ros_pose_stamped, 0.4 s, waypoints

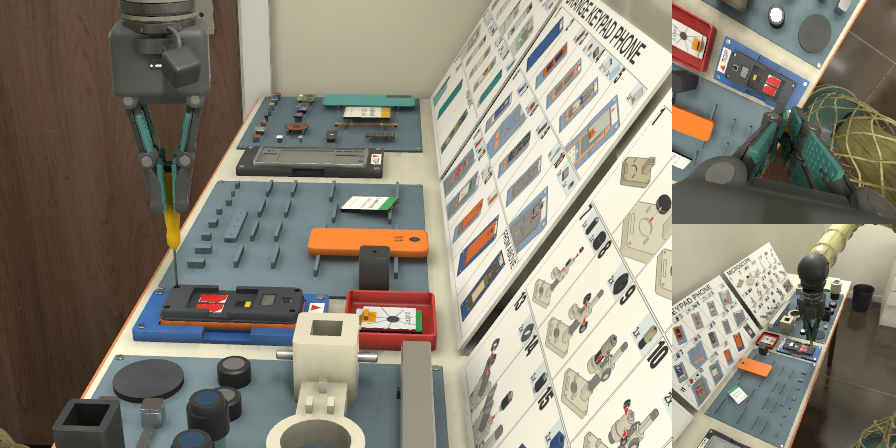R 522 -116 125, -2 -1 -100, -98 -18 2, 6. Base. Camera 726 -852 404, -7 92 -39, 100 7 0
pose: {position: {x: 0.5223, y: -0.1157, z: 0.1246}, orientation: {x: 0.768, y: -0.640, z: -0.004, w: 0.008}}
gripper: {position: 0.0062}
base: {forward: 0.0000, left: 0.0000, turn_left: 0.000}

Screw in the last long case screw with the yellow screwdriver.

pose: {position: {x: 0.5225, y: -0.1163, z: 0.1277}, orientation: {x: 0.879, y: -0.477, z: -0.005, w: 0.003}}
gripper: {position: 0.0000}
base: {forward: -0.0001, left: 0.0000, turn_left: 0.000}
